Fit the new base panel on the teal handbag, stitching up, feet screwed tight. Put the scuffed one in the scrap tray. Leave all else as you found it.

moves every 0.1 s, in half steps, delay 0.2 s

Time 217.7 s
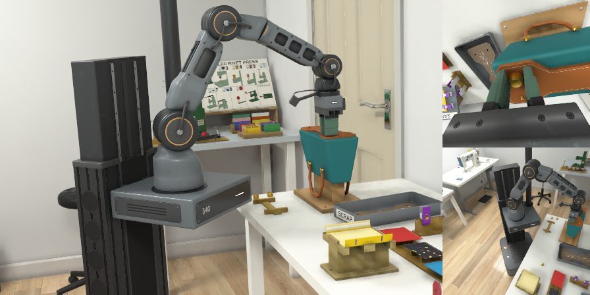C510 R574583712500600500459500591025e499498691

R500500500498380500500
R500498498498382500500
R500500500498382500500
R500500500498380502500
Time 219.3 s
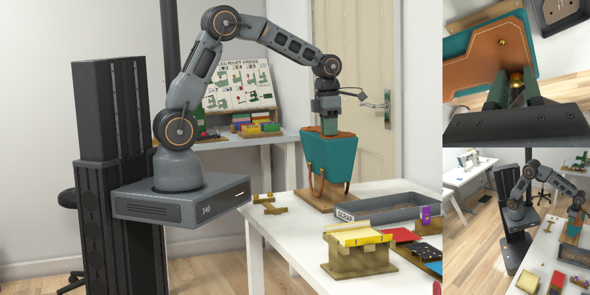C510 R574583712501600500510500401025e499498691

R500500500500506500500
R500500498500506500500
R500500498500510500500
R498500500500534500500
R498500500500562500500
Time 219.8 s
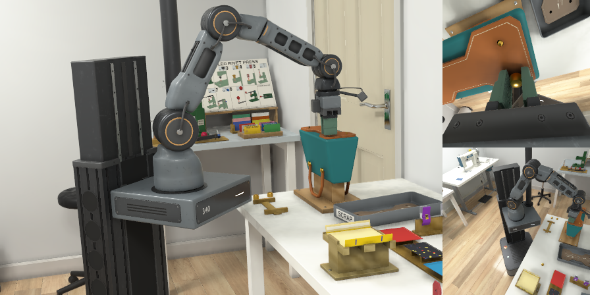C510 R574583712501600500506500400017e499498691

R498500500500590500500
R498500500502610500500
R500500500502616500500
R500500500502618500500
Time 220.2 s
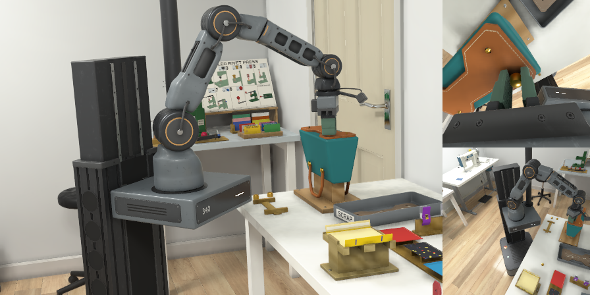C510 R574583712500600499454500411017e499498691

R500500500502620498500
R500500500502620498500
R500500500502620498500
R500500500502618496500
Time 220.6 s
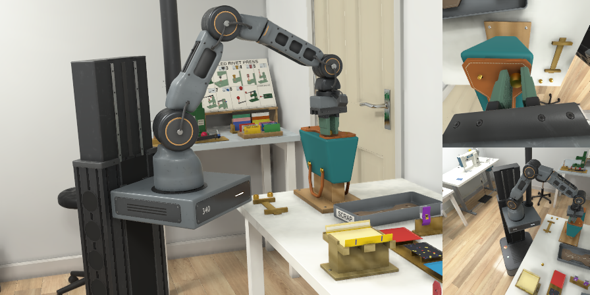C510 R574583711499600499402499480017e499498691

R500500500502618496500
R500500500502620496500
R500500500500620498500
R500500500500620498500
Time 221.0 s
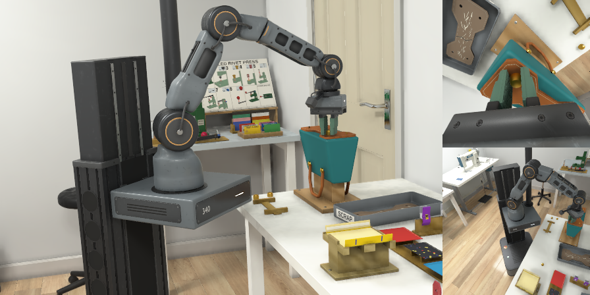C510 R574583712499600500423499563017e499498691

R500500500500620498500
R502500500500618498500
R502500500500618498500
R502500500500618498500
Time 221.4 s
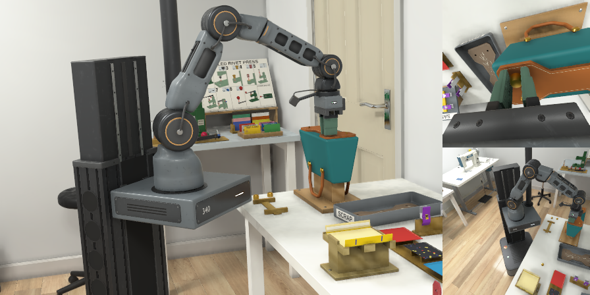C510 R574583712499600500502500600017e499498691

R502500500502618498500
R500500500502620498500
R500500500502620498500
R500500498502618498500
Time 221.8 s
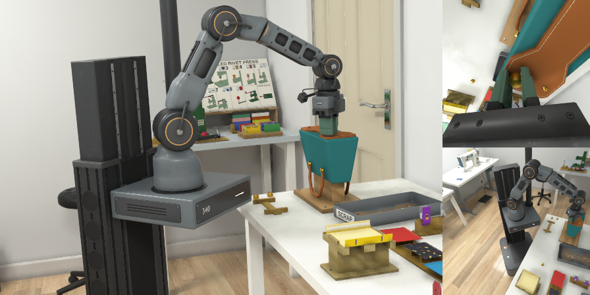C510 R574583712499600500571501570017e499498691

R500500498500618498500
R500500498500620496500
R500500498500620496500
R500500498500616498500
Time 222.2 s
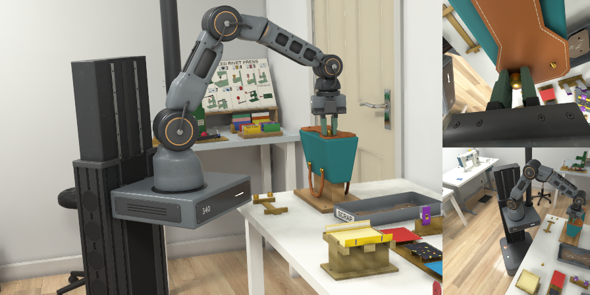C510 R574583712499600500599501488017e499498691

R500500498500598498500
R500500498500576498500
R500500498500544498500
hold
